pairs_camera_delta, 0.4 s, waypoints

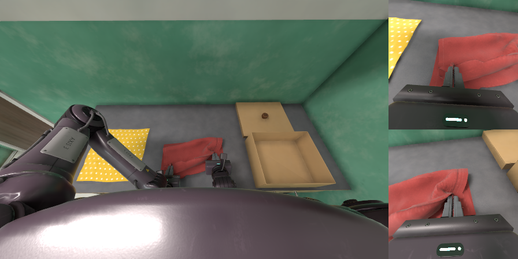R 106 136 668, 0 -34 94, 100 0 0, 3. L -115 192 632, 0 -34 94, 100 0 0, 3. Base. Head 0 58. Camera 672, 0 -53 -85

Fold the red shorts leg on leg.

R: position x=+0 y=-10 z=-4 rotation rx=-1.1 ry=+0.0 rz=+0.0 grip=-1 | L: position x=+0 y=-21 z=-7 rotation rx=-1.0 ry=+0.0 rz=+0.0 grip=-1 | base forward=+0 left=+0 turn_left=+0.0
